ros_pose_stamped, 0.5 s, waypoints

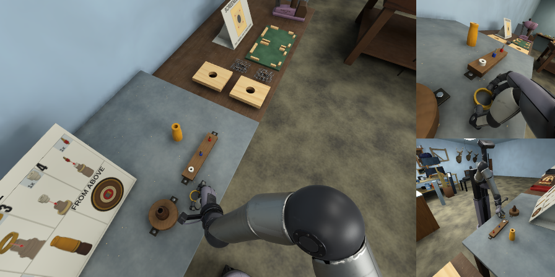R 496 -302 -2, 51 9 -86, 18 -98 0, 22, tips 14 15 90, 14 62 91, 5 37 59, -9 34 53. Base. Camera 401 -162 689, 21 -45 -87, -88 -48 4
pose: {position: {x: 0.4960, y: -0.3017, z: -0.0017}, orientation: {x: -0.959, y: -0.089, z: -0.267, w: 0.024}}
gripper: {position: 0.0217}
thumb: {thumb_x: 0.0142, thumb_y: 0.0152, thumb_z: 0.0901}
index: {index_x: 0.0137, index_y: 0.0622, index_z: 0.0908}
middle: {middle_x: 0.0052, middle_y: 0.0367, middle_z: 0.0593}
ring: {ring_x: -0.0085, ring_y: 0.0338, ring_z: 0.0528}
base: {forward: 0.0000, left: 0.0000, turn_left: 0.000}

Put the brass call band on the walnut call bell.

pose: {position: {x: 0.4967, y: -0.2997, z: 0.0218}, orientation: {x: -0.959, y: -0.088, z: -0.266, w: 0.025}}
gripper: {position: 0.0067}
thumb: {thumb_x: 0.0133, thumb_y: 0.0181, thumb_z: 0.0894}
index: {index_x: 0.0138, index_y: 0.0591, index_z: 0.0904}
middle: {middle_x: 0.0052, middle_y: 0.0368, middle_z: 0.0548}
ring: {ring_x: -0.0085, ring_y: 0.0338, ring_z: 0.0498}
base: {forward: 0.0002, left: 0.0006, turn_left: 0.000}
